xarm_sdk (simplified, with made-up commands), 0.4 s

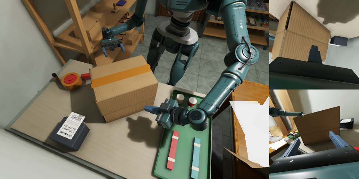R 439 -138 155, 44 90 -1, 90 -44 0, 100. L 594 251 151, 21 -87 -44, 97 23 0, 0. Base. Camera 832 405 682, -42 -41 -81, -69 73 -1
right.set_servo_cartesian([439.4, -138.4, 154.9, 174.4, -89.5, 69.3])
right.set_gripper_position(773)
left.set_servo_cartesian([593.9, 251.0, 150.5, 179.5, 63.6, 103.1])
left.set_gripper_position(0)
base.move(0.0, 0.0, 0.0)

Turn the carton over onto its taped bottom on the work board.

right.set_servo_cartesian([460.2, -111.9, 150.3, 176.5, -89.5, 67.1])
left.set_servo_cartesian([605.5, 234.6, 146.0, 179.5, 63.7, 103.2])
base.move(-0.4, 0.0, 0.1)
